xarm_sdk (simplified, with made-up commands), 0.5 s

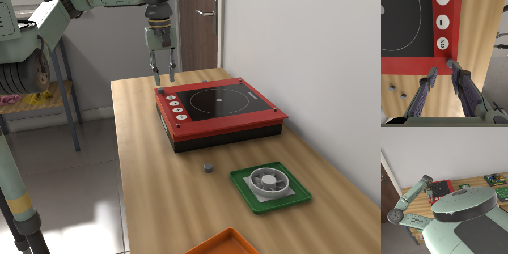R 589 -107 113, 1 0 -100, -87 50 -1, 33. Base. Camera 15 -794 441, 61 62 -50, 70 -72 -3
arm.set_servo_cartesian([589.1, -106.8, 112.5, -179.5, 0.2, -119.8])
arm.set_gripper_position(235)
base.move(0.0, 0.0, 0.0)

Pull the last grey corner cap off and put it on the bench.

arm.set_servo_cartesian([569.2, -112.2, 104.6, -180.0, -0.3, -119.7])
base.move(-0.1, 0.2, 0.0)
